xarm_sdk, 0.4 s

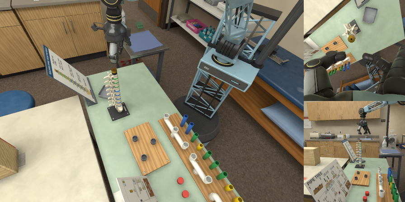R 679 -375 461, 1 0 -100, -86 -51 0, 44, tips 0 -35 158, 30 125 157, 0 32 160, -30 118 163. Base. Camera 1106 129 934, -53 -34 -78, -62 78 8
arm.set_servo_cartesian([678.9, -374.7, 461.1, -179.8, -0.3, -59.2])
arm.set_gripper_position(245)
arm.move_thumb(0.0, -34.9, 158.1)
arm.move_index(30.3, 124.5, 157.1)
arm.move_middle(0.0, 32.4, 160.0)
arm.move_ring(-30.3, 118.1, 162.7)
base.move(0.0, 0.0, 0.0)

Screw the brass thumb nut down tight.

arm.set_servo_cartesian([621.2, -340.2, 481.1, -180.1, -0.2, -59.2])
arm.set_gripper_position(247)
arm.move_thumb(0.0, -35.4, 157.3)
arm.move_index(30.3, 124.4, 157.1)
arm.move_middle(0.0, 32.5, 159.9)
arm.move_ring(-30.3, 121.3, 159.6)
base.move(0.1, 0.0, 0.0)
